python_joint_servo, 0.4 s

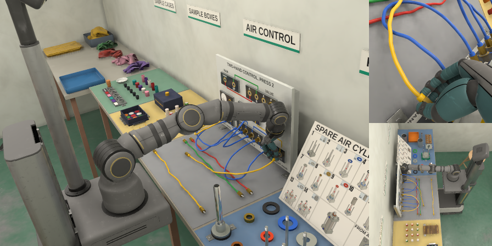R joints -6 75 -36 37 -124 -75 59, 637 -23 80, 21 -32 -93, -9 94 -34, 8, tips 13 29 104, 18 50 105, 4 50 104. Torso joints 581. Base. Camera -82 -921 881, 34 81 -48, 89 -44 -12
arm.servo_j([-0.097, 1.301, -0.635, 0.643, -2.161, -1.308, 1.022])
arm.gripper.move(0.008)
arm.move_thumb(0.013, 0.029, 0.104)
arm.move_index(0.018, 0.050, 0.105)
arm.move_middle(0.004, 0.050, 0.104)
torso.move(0.581)
base.move(0.000, 0.000, 0.000)

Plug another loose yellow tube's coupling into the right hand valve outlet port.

arm.servo_j([-0.100, 1.295, -0.639, 0.638, -2.163, -1.314, 1.031])
arm.gripper.move(0.000)
arm.move_thumb(0.013, 0.037, 0.101)
arm.move_index(0.017, 0.044, 0.103)
arm.move_middle(0.003, 0.048, 0.103)
